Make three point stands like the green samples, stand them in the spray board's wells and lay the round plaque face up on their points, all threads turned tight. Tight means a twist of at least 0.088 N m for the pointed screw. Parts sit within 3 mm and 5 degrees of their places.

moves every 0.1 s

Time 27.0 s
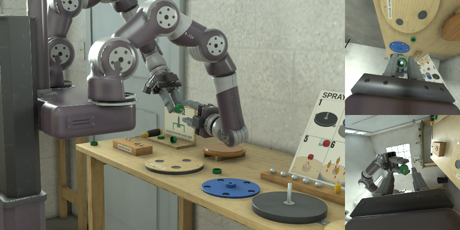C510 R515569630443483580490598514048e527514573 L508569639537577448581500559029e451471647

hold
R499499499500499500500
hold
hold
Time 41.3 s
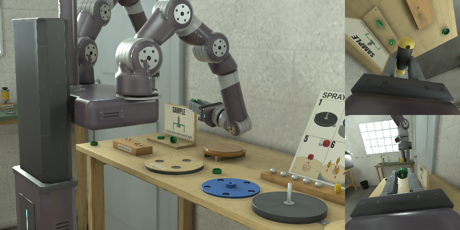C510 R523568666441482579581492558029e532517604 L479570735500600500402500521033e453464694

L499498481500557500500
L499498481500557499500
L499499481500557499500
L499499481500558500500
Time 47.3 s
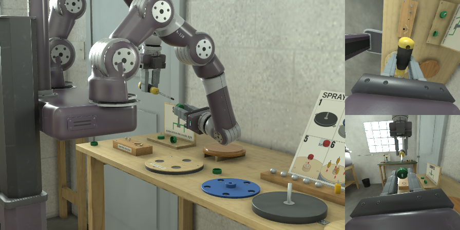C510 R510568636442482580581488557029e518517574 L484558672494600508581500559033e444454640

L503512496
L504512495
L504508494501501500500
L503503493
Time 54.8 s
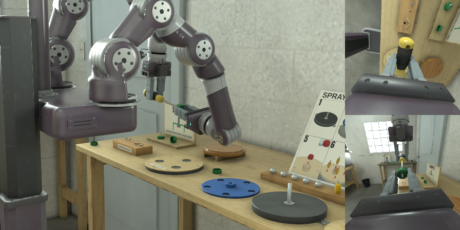C510 R510569636442482580581492557029e518517574 L488563666494599509581500559033e449457639

R498499501471491539500
R498499501465490548500
R498499501463489550500
R498499501463489550500
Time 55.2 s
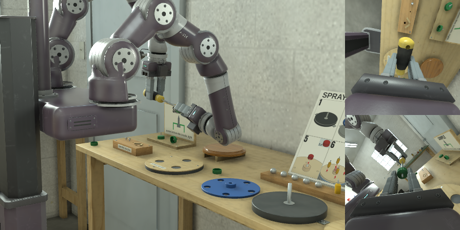C510 R510569636442482579550569552029e521516575 L489563666493599509581500559033e449457639

R498499500464489549500 L500499498
R498499500463489549500
R498499501463489549500
R498499501463489549500
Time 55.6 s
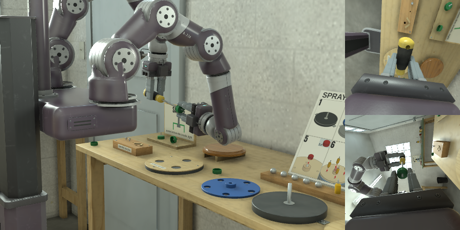C510 R510569636442482579481598508029e524514577 L489563666493599509581500559033e449457639

R498499501463489550500
R498499501464489549500
R498499501464489549500
R498499501463489549500
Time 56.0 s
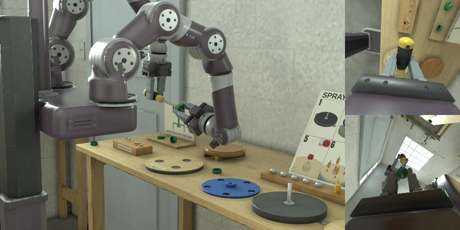C510 R510569636442482579426553458029e526513579 L489563666493599509581500559033e450457639

R498499501463489549500
R498498500463489549500
R498499500464489549500 L499500498
R498499501464489550500
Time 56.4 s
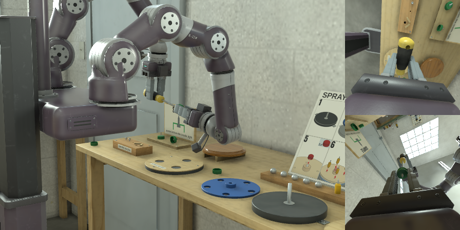C510 R510569636442482579427468439029e528512580 L489563665493599509581500559033e449457639

R498499501464489550500
R498498501463489549500 L500499499
R498498500463489549500
R498499500464489549500
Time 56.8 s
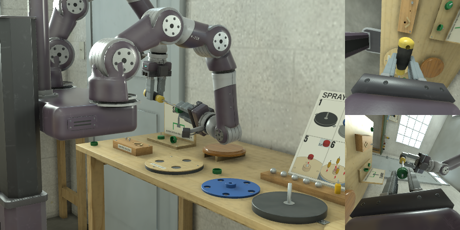C510 R510568636442483579482407467029e530512581 L489563665494599508581500559033e449457639

R497499500466490547500 L499499499
R498499500478494530500 L496498503
R498498501493498509500 L494497506
R499499500513504483500 L493495506
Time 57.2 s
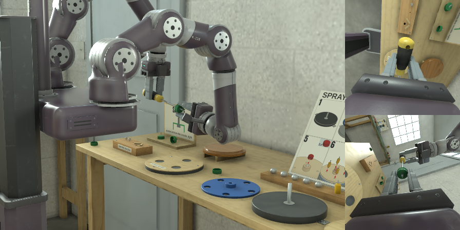C510 R510568636442483579513402488029e530511582 L487563667494599508581500559033e449457640

R499499498528508463500 L496494502
R499499499534510454500
R499499499535511452500
R499500499535511452500
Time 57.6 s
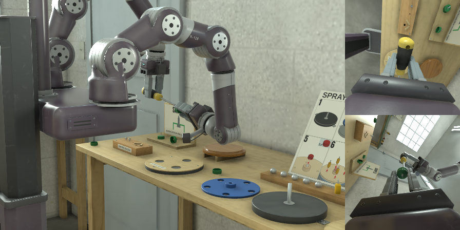C510 R510568636442482580449432448029e529512581 L487562667494599509581500559033e448456639

R499499500536511451500 L499499500
R499499500536510451500
R499499499536511451500
R499499499536511451500
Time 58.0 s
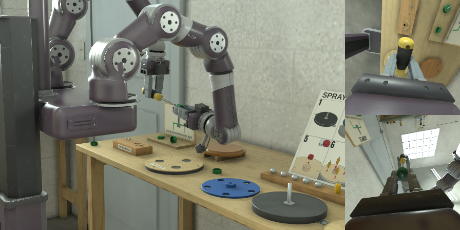C510 R510568636442482579419514444029e528513580 L487562667494599509581500559033e448456639

R499499499535511451500
R499499500535511452500
R499499500535511452500
R499499500536511452500
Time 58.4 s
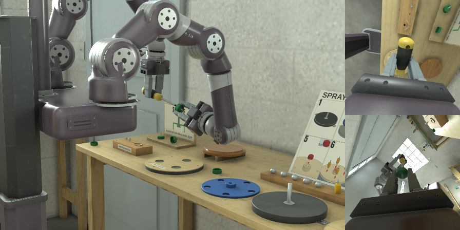C510 R510568636442483580449584482029e525513578 L487562667494599509581500559033e448456639

R499499499536510451500
R499500499536510451500
R499500499536511452500
R499499499536511451500
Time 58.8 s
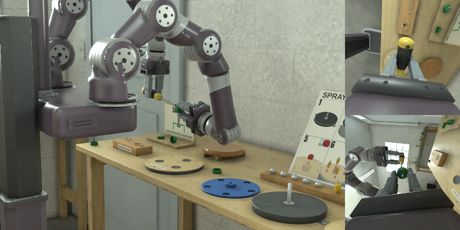C510 R510569636442482580519592534029e523515577 L487562667494599509581500559033e448456639

R499499500535511452500
R499499500536510451500 L499501499
R499499499536510452500 L500503499
R499499499536510452500 L501503499
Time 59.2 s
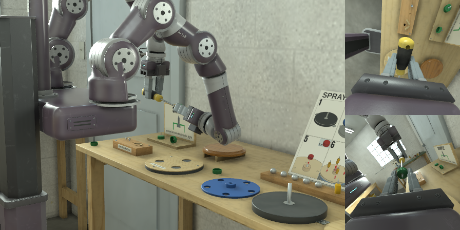C510 R510569636442482579574530561029e520516575 L487563667494599509581500559033e448456640

R499499499534510455500 L501501497
R499499500521507471500 L502500495
L503500493
R499499500501500498500 L503500495
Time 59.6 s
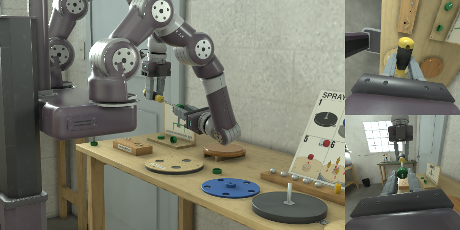C510 R510569636442483580582488557029e518517574 L488563666494599509581500559033e449457639

L501499497
hold
hold
R498499501486496520500
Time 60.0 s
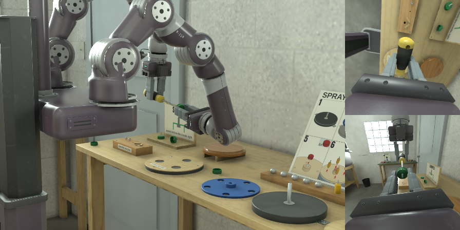C510 R510569636442482579581491558029e518517574 L489563665494599509581500559033e449457639

R498499501471491540500
R498499501465489548500
R498499501463489549500
R498499500463489549500
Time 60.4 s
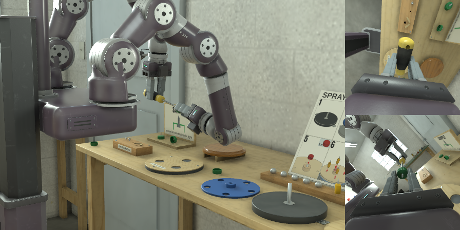C510 R510569636442482579550569552029e521516575 L489563665493599509581500559033e450457639

R498498500463489549500
R498499500463489549500
R498499501464490549500
R498499501463489550500 L500500498
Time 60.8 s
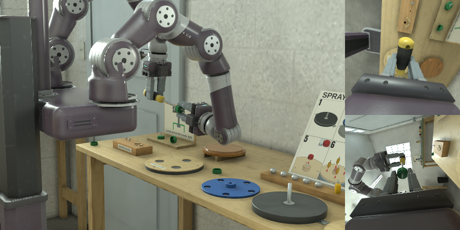C510 R510569636442482580481598508029e524514577 L489563665493599509581500559033e450457639

R498499501464489549500
R498499501464489548500
R498499501464489549500
R498498501464489549500
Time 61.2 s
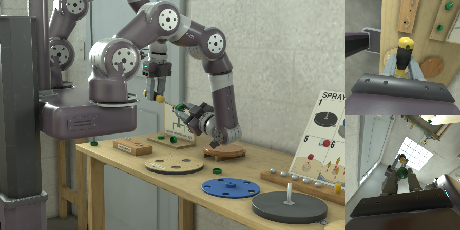C510 R510569636442482579426553458029e526513578 L489563665493599509581500559033e450457639

R498499501464489549500
R498499501463489549500
R498499501464489549500
R498498501463489549500
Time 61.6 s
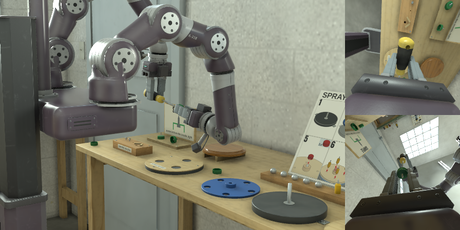C510 R510569636442482579427468439029e528513580 L489564665493599509581500559033e450457639

R497499501463489549500
R498499501464490549500
R498499500464490549500
R498498500464489550500
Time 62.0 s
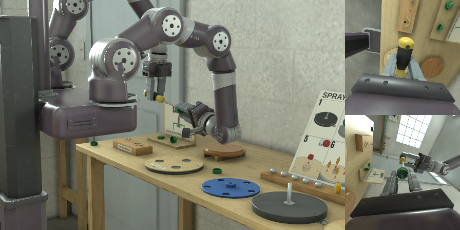C510 R510569636442483580482407467029e530512581 L489564665493599509581500559033e450457639

R498498500466490547500 L499499499
R498499501479494530500 L496498503
R498499501494498509500 L494497507
R498499499513504483500 L494495506
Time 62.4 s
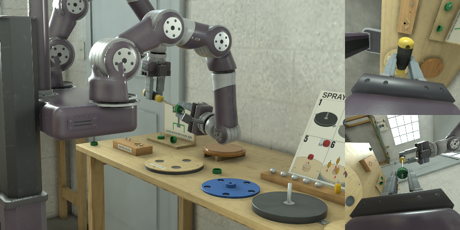C510 R510568636442482579513402488029e530512582 L488563667494599508581500559033e449457639

R499499498527508463500 L496494502
R499499499534510453500
R500499499536511451500 L499498499
R500499499536511451500
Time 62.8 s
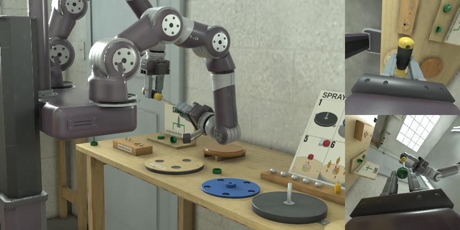C510 R510568636442482580449432447029e529512581 L487562667494599509581500559033e448456639

R499499500535511451500
R498500500535511451500
R499499500536510451500
R499499499536510452500
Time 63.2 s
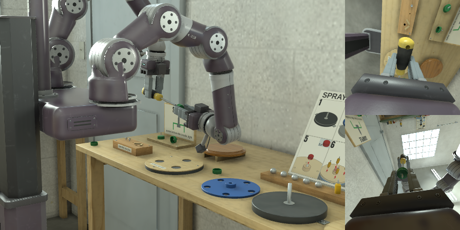C510 R510568636442482579419514443029e528513580 L487562667494599509581500559033e448456639

R499499499535511452500
R499499499535511452500
R499499500536511452500
R499499500536511451500
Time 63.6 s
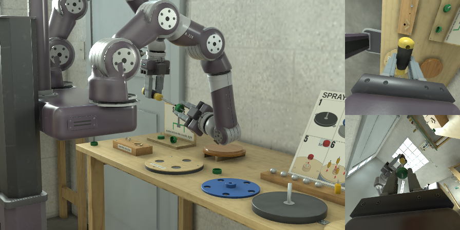C510 R510568636442482580450585482029e525513578 L487562667494599509581500559033e448456639

R499499499536511451500
R499500499535510452500
R499499499535510452500
R499499500536511451500
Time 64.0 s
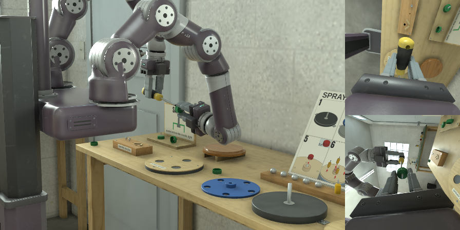C510 R510568636442483580519592534029e523514577 L487562667494599509581500559033e448456639

R499499500536511451500e496503498
R499499499536510452500 L499501500
R499499499536510452500 L500503500
R499499499536511451500 L500503498
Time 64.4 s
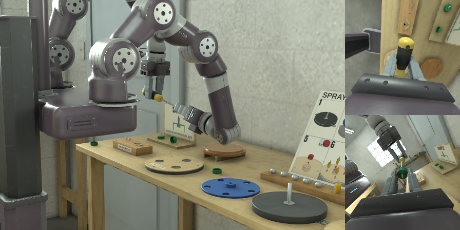C510 R510568636442482579574530561029e521516575 L488563667494599509581500559033e448457640

R499499500534510454500 L501501496
R499499500521506471500 L503500494
L504500494
L502500495
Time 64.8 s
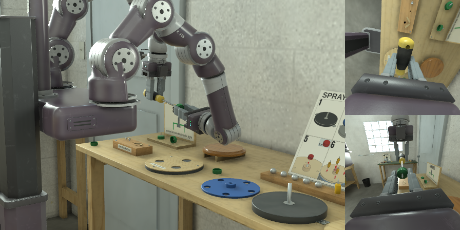C510 R510569636442483580581488557029e518517574 L489563665494599509581500559033e449457639

R499499500500500500500
L500499498
hold
R497499501498499503500
R497499501486496520500
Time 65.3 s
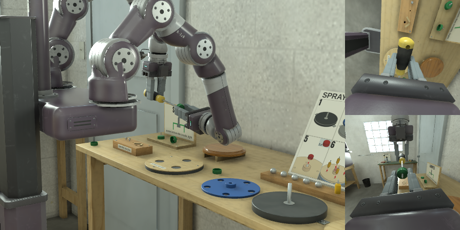C510 R510569636442483579581489557029e519517574 L489563665494599509581500559033e450457639

R498499501472492538500
R498499501466490547500
R498499501464489549500
R498499501463489549500
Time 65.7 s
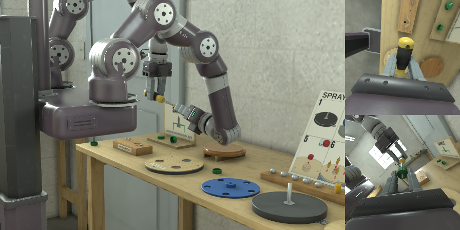C510 R510569636442482580558560556029e521516576 L489563665493599509581500559033e450457639

R498499501463489549500
R498499500464489549500
R498499500464489550500
R498499501463489549500
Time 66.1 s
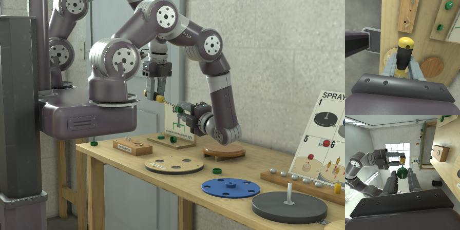C510 R510569636442482579491598515029e524514577 L489563665493599509581500559033e450457639

R498499501463489549500
R498499501464489549500
R498499500464489549500
R498499500464489549500
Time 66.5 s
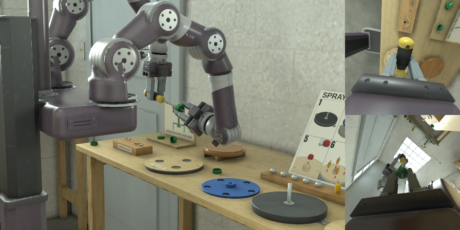C510 R510569636442482579431563464029e527513579 L489563665493599509581500559033e450457639

R498499500463489549500
R498499500463489550500
R498499501464489549500
R498499501464489549500
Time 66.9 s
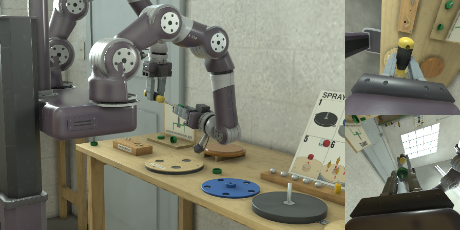C510 R510569636442482579423481439029e528512580 L489563665493599509581500559033e450457639

R498499500463489549500
R498499500464489549500
R498499500464489550500
R498499500464489549500
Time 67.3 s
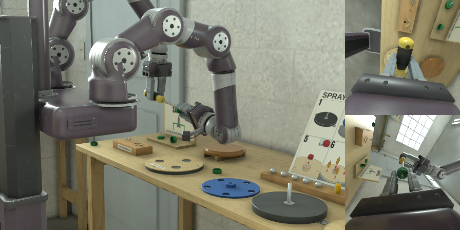C510 R510569636442482579473412460029e530512581 L489563665493599509581500558033e450457639

R498499500464489549500
R498498500464490548500
R498498500464490548500
R498499500464489549500
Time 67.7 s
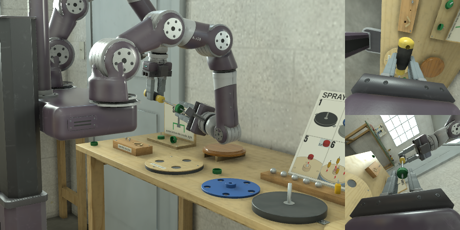C510 R510568636442483580542410511030e531511582 L489563665493599508581501559033e450457639

R498499500467490547500
R499499500478494530500
hold
R499499500499499502500 L499499499
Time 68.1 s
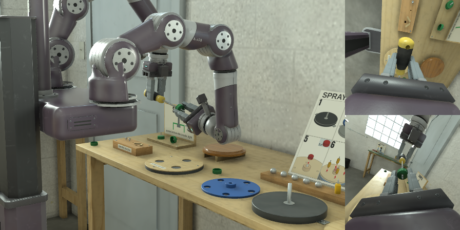C510 R510569636442483580572444541029e532511582 L489564665493599508581501559033e450457639

hold
hold
R499499500502501497500
R499499499504502494500
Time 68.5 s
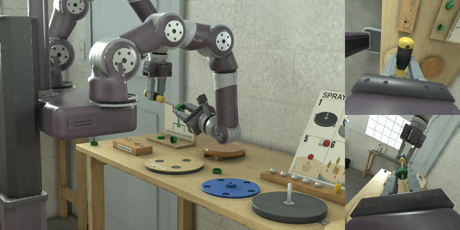C510 R510569636442482579571442540029e532512582 L489564665493599508581501559033e450457639

R499499499504501495500 L497498501
L495498505
R498499500500500499500 L492498510
R499499501500501499500 L492500514
